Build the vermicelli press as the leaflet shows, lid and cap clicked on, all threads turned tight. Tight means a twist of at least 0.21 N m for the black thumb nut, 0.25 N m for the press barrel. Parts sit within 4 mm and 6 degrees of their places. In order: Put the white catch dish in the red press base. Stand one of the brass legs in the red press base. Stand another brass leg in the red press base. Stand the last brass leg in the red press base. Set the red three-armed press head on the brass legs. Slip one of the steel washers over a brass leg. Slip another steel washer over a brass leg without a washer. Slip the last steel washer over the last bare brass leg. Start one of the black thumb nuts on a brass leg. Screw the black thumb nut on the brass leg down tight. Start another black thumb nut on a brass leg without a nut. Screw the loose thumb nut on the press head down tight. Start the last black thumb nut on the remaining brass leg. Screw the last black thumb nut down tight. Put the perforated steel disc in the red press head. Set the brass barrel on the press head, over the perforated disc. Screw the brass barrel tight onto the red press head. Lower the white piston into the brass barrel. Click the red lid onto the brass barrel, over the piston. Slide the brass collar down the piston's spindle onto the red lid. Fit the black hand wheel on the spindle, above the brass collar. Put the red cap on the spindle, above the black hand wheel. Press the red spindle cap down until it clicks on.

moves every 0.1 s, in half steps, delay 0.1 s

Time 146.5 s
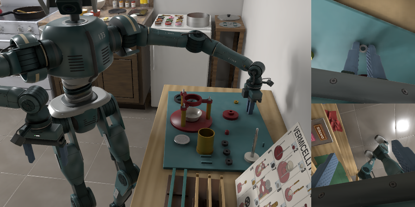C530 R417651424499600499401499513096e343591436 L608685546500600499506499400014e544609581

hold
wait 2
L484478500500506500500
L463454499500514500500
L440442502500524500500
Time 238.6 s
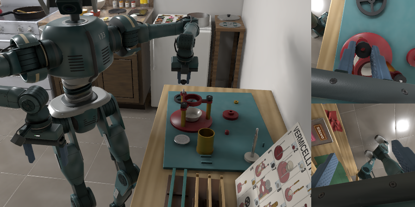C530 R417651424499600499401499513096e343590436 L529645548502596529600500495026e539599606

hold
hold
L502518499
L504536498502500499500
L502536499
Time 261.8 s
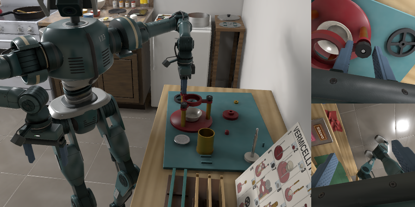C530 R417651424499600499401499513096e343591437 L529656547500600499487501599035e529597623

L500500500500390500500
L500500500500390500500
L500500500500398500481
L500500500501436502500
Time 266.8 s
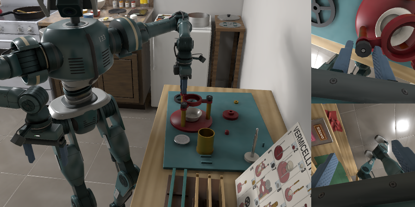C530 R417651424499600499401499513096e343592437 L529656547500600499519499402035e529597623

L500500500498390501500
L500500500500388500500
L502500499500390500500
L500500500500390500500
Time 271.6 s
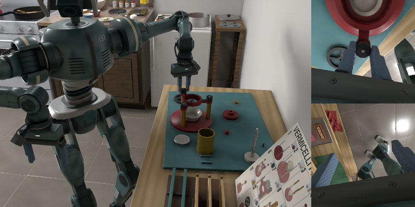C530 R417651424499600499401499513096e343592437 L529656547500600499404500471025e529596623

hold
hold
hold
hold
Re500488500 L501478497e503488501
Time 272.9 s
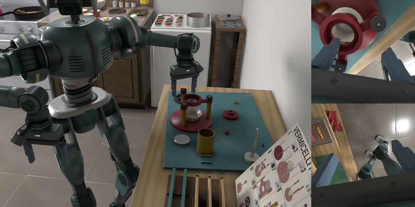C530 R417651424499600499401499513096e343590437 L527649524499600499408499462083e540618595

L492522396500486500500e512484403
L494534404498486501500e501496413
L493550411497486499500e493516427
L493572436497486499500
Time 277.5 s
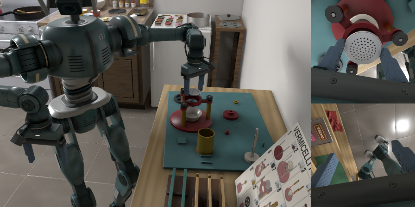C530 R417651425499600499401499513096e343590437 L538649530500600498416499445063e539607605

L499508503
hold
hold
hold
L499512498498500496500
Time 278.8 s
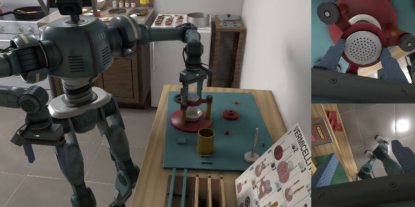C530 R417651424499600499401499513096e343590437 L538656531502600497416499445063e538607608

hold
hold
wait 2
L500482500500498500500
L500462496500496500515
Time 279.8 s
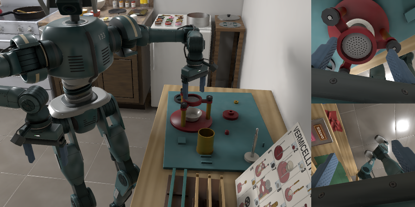C530 R417651424499600499401499513096e343590437 L538649524502600497425499434087e540609602

L508508439502464499500
L510508438500464500500
L510508438500464500500
L509510441500464500500
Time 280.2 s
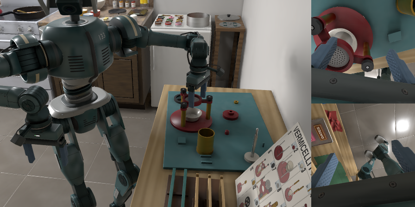C530 R417651424499600499401499513096e343590437 L540650511502600498446499416087e543613587

L508510439498464501500
L510510438498466501500
L510510438500466500500
L510512438500464500500
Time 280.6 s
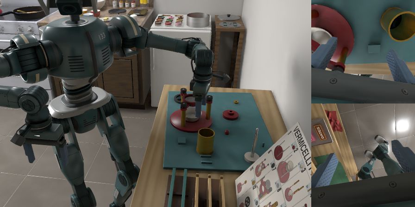C530 R417651424499600499401499513096e343590437 L542653498501600499470499405087e543616574

L509512441498464501500
L509514441498466501500
L508514443500468500500
L509516448499472498500
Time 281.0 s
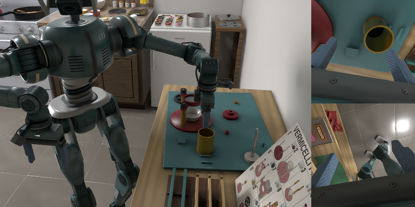C530 R417651424499600499401499513096e343590437 L544655485500600499496499400087e541617560

L505524463497484499500
L502530483
L502522495
hold
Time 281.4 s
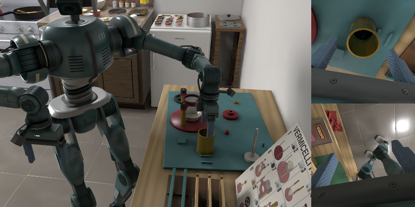C530 R417651424499600499401499513096e343590437 L545661478500600498506498400087e539619553

hold
hold
hold
L498518501
L498538501503500501500
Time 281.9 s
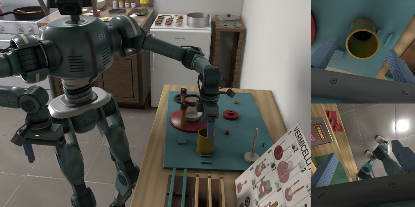C530 R417651424499600499401499513096e343590437 L545661478500600498506498400087e539619553

L499552503
L500550500
L500542500
L500528500
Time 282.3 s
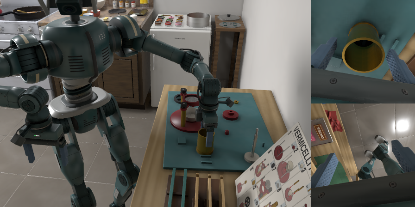C530 R417651424499600499401499513096e343590437 L545672478500600500506500400087e538623553

L500514500
L498506501
hold
L500500500500500500460
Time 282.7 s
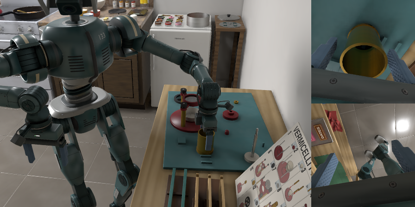C530 R417651424499600499401499513096e343590437 L545675478500600499506499400087e537624554

L502500499500500500460
L500498500500500500460
L500498500500500500460
L500500500500500500460
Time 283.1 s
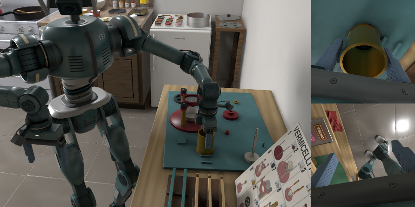C530 R417651424499600499401499513096e343590437 L545674478500600499506499400064e537624554

L500500500500500500460
L500500500500500500490
L500500500500500500490
L500500500500500500490
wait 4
L501476502500492500500
L500454504500480500500
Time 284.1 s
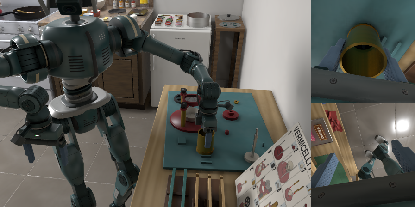C530 R417651424499600499401499513096e343590437 L545674478500600499506499400062e537624554

L498444505500470500500
L498448510500464500500
L498452513500462500500
L498458517500462500500
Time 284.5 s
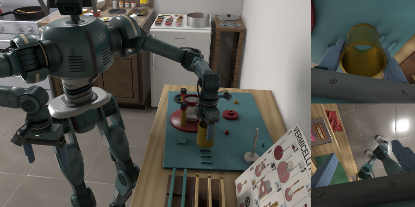C530 R417651424499600499401499513096e343590437 L545665480500600500526500404062e538621554

L497462520500462500500
L497460524500462500500e510484522
L496462527500462500500e512476527
L495468530500462500500e514468531
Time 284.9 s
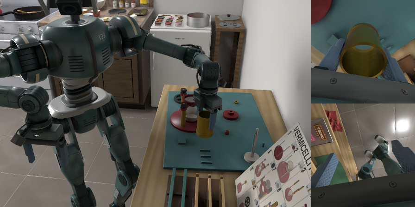C530 R417651424499600499401499513096e343590437 L544656484500600499553500415062e540618558

L494470531500460500500e512470532
L495470532500462500500e510478531
L496472534500462500500e509476534
L495472537500462500500e508476536
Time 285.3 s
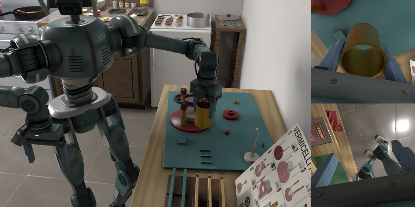C530 R417651424499600499401499513096e343590437 L543650491500600499575499434062e543612565

L495474537500460500500e506480537
L495476537500460500500e504490532
L495476537500462500500e503490535
L493478538500462500500e503480535
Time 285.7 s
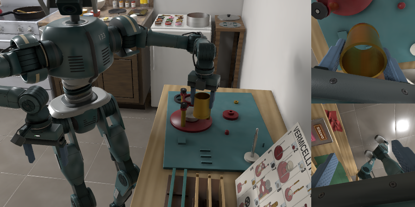C530 R417651424499600499401499513096e343590437 L542645499500600499591499459062e544608572

L493480538501462502500e502480538
L495478537500462500500e501482536
L494480540500462500500
L494480540500462500500
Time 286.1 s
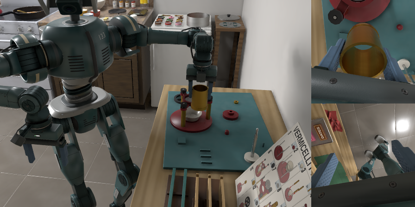C530 R417651424499600499401499513096e343590437 L541641507500600499599500487062e545605581

L494480540500460500500
L494482540501462502500
L494484540501462502500
L494484540500462500500
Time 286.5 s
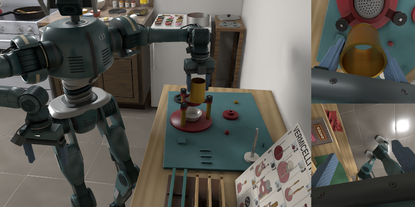C530 R417651424499600499401499513096e343591437 L540637516500600499599500516062e544603589

L493486542502462499500
L493490542502464499500
L494494540500466500500
L495502537500472500500
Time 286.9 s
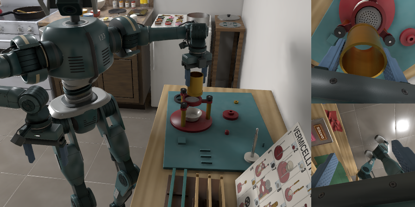C530 R417651424499600499401499513096e343591437 L539635525500600499590500543062e542602597

L496518527500484500500
L497530515
L499522507
L499506503
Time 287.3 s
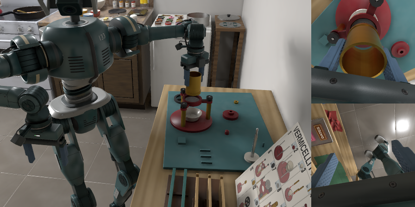C530 R417651424499600499401499513096e343591437 L538639530500600499583500555062e540602604

hold
hold
hold
L499510498
L497522499
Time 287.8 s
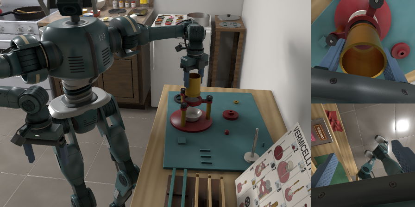C530 R417651424499600499401499513096e343591437 L538640531500600499584500555062e540602605

L498524501501500502500
L498516501
L500512500
L500508500
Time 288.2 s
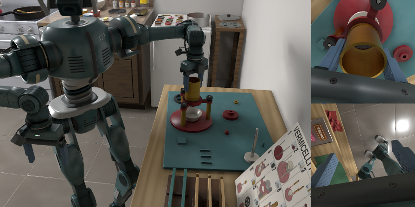C530 R417651424499600499401499513096e343591437 L537645531499600499584501555062e539603605

hold
L499500498
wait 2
L500500500498544501500
L500500500498588501500
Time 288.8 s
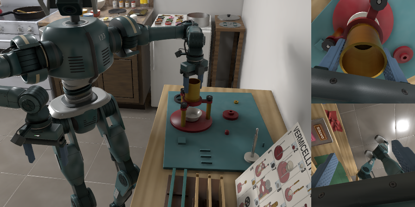C530 R417651424499600499401499513096e343591437 L537646531500600500584500555062e539604605

L499500498498604501500
L499500498498604501500e500494500
L499500498498606501500
L500500500498606501500
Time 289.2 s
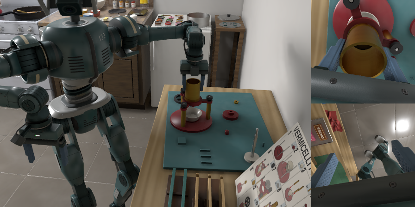C530 R417651424499600499401499513096e343591437 L537646531500600500599500487062e539604605

L500500500499606503500
L500500500499606503500
L500500500499606503500
L500500500499606503500
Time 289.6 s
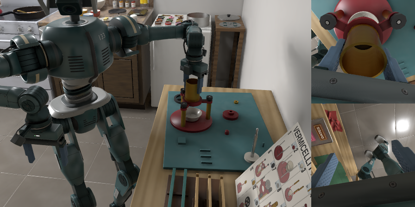C530 R417651424499600499401499513096e343590437 L537646531501600499560499420062e539604605

L500498500499606503500
L500498500499606503500
L499498498501606502500
L501498497500606500500e502494499
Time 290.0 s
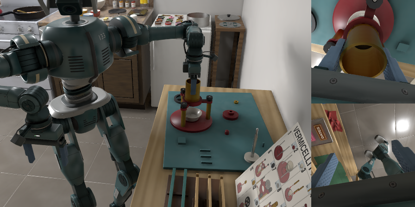C530 R417651424499600499401499513096e343590437 L537646531500600499485499401062e539604606

L501498497498606501500
L501498497498606501500
L499498498498606501500
L499500498500600500510
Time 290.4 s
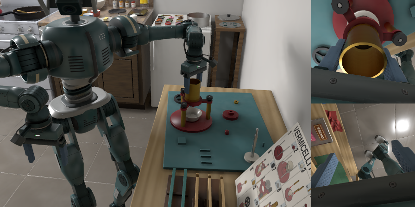C530 R417651424499600499401499513096e343590437 L537646531500600499419500441062e539603606

L499500498500564500508
hold
hold
hold
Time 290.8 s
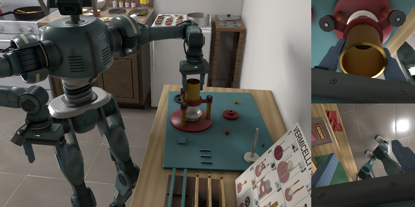C530 R417651424499600499401499513096e343590437 L537646531500600499401500485062e539604606

hold
L500500500501500502500
hold
hold
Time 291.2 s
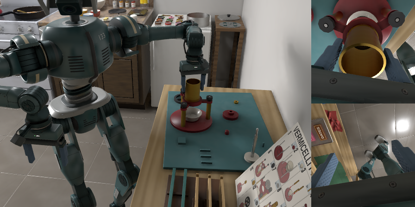C530 R417651424499600499401499513096e343590437 L537646531500600499401500485070e539604605

hold
hold
L500500500500492500500
L500500500500454500500
L500500500500414500500
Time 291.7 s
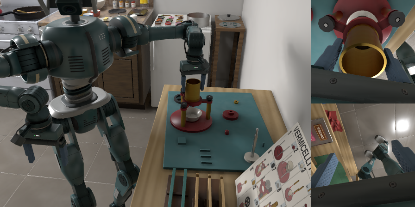C530 R417651424499600499401499513096e343590437 L537646531499600499401499483070e539604605

L500500500500396500500
L500500500502390499500
L500500500502390499500e501494502
L500500500500390500500
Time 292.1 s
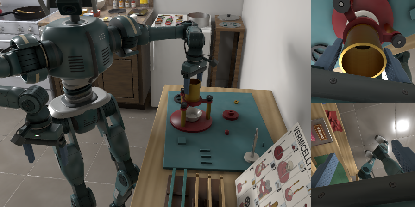C530 R417651424499600499401499513096e343590437 L537646531499600499437499422070e539604605

L500500500500390500500
L498500501500390500500
L500500500502392499500
L500500500502390499500
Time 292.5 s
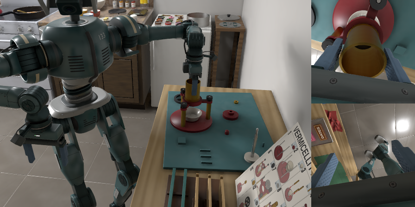C530 R417651424499600499401499513096e343590437 L537646531500600499514499401070e539603606

L500500500500390500500
L500500500500390500500
L500500500500390500500
L500500500500392500500
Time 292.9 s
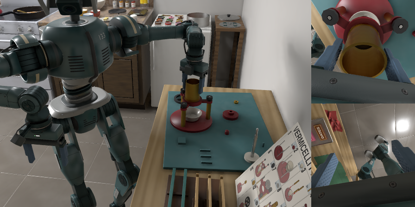C530 R417651424499600499401499513096e343590437 L537646531500600499583500444070e539604606

L500500500500390500500e500494500
L500500500502390499500
L500500500502390499500
L500500500500392500500
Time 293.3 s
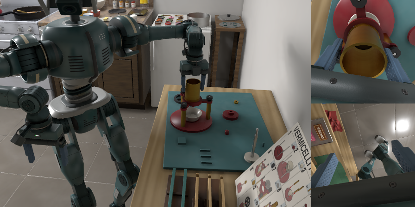C530 R417651424499600499401499513096e343590437 L537646531500600499597501522070e539603606

L500500500500392500500
L500500500500392500500
L500500500502390499500
L500500500502390499500
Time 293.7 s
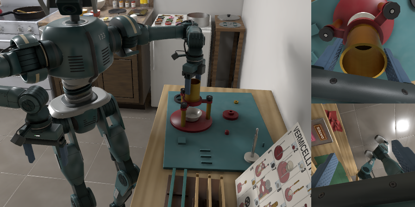C530 R417651424499600499401499513096e343590437 L537646531499600499551501586070e539604606

L500500500500390500500e500496500
L500500500500390500500
L500500500500390500500
L500500500500390500500
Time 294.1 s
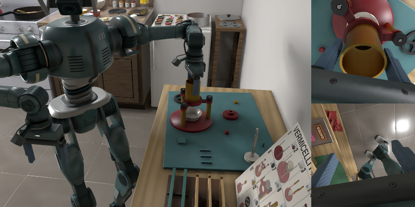C530 R417651424499600499401499513096e343590437 L537646531500600499471501596070e539603606

L500500500500390500500
L500500500503398501482
L500500500503434501500
L500500500500484500500
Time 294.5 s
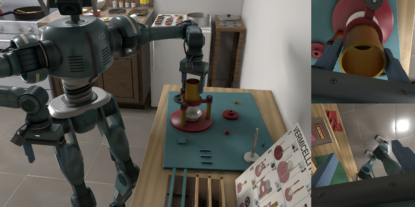C530 R417651424499600499401499513096e343590437 L537646531500600499411500546069e539604606

L500500500498542501500e499494503
L498500501500586500500
L500500500500606500500
L500500500501610502500
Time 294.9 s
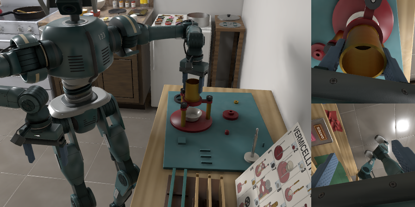C530 R417651424499600499401499513096e343590437 L537646531500600499423501564062e539603606

L500500500501610502500
L500500500501612502500
L500500500501610502500
L500500500501610502500
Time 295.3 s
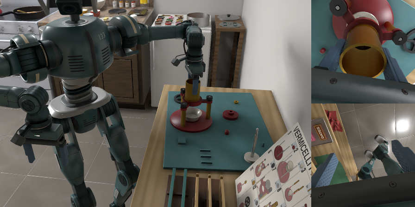C530 R417651424499600499401499513096e343590437 L537646531500600499495501600062e539604606

L500500500501610502500e502492499
L500500500501610502500
L500500500501610502500
L499500498501608502500
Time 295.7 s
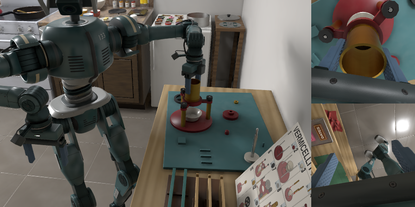C530 R417651424499600499401499513096e343590437 L537646531500600499570501571062e539603606

L499500498501610502500
L499498498498610501500
L499498498498610501500
L499498498499608503500
